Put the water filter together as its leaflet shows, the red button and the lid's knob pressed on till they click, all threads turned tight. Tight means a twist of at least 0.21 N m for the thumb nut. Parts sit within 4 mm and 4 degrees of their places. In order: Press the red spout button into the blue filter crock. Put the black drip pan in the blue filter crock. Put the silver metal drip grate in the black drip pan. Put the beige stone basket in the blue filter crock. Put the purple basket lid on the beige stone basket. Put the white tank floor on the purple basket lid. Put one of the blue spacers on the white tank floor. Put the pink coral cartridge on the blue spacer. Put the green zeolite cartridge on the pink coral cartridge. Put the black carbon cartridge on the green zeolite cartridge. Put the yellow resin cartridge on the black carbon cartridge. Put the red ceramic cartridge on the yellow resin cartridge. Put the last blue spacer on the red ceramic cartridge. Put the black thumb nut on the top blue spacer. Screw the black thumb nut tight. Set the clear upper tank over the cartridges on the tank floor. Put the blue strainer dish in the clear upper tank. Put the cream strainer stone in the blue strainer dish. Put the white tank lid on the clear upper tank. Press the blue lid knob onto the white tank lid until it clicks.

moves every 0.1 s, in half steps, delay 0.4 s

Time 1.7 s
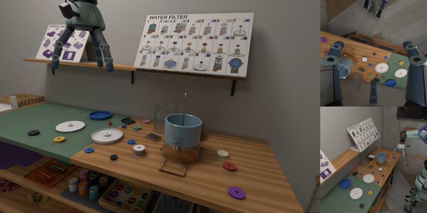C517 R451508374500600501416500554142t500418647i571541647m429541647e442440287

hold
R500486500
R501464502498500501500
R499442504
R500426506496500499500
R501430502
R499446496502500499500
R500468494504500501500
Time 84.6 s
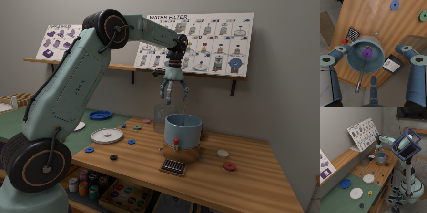C517 R514550450500600499530501595109t500436646i554531647m447530647e458484384

R438540521t500508500i490494492m511494491
R437540519t500508500i489494488m508495491
R438540521t500511495i495498494m504498494
R439538521t500512492i496498494m503498495
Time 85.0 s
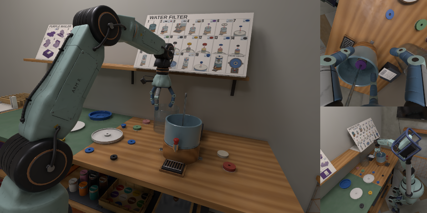C517 R500560455500600500530501595083t500445647i541524647m460523646e453483384

R439538519t500512490
R437538519500500500500t500506493
R435540520t500503496
R439538519t500502497
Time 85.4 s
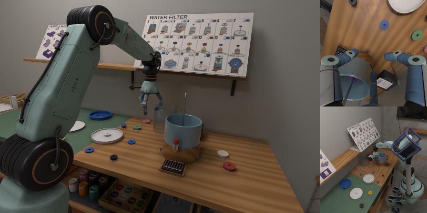C517 R487569460499600499530501595059t500457644i530517636m470517636e449483385

R439538519t500502501i498498499m502499499
R435538520t500502502i494497498m505497498
R437538519500500500500t500500499i501500500m499500500
R435538520t500500498i502501501m498501501
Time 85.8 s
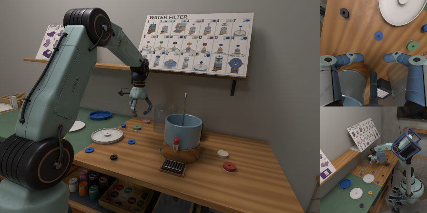C517 R473577464500600499530501595050t500466635i528516633m472516633e446484388

R436536522t500500497m497502501
R438534521t500500499
R437534519
R436536522
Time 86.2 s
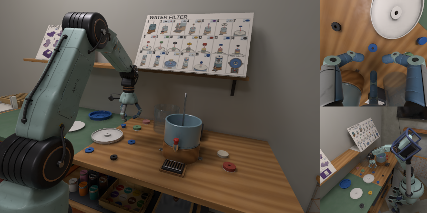C517 R458586469500600499530501595046t500468635i526515632m474515632e442486393

R438536521502500499500
R439540521
R445544519
R460546514
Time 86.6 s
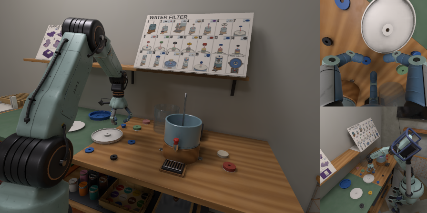C517 R444594473500600499530501595049t500468633i528516633m472516633e438490399

R473542509
R489524504
R496508501
hold
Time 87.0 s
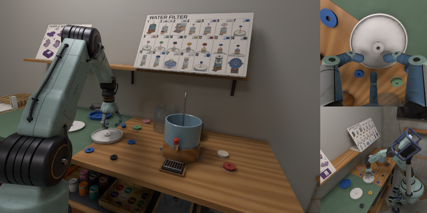C517 R431603478501600500530500595049t500468633i528516633m472516633e434495405

hold
hold
R501518502
R501536504
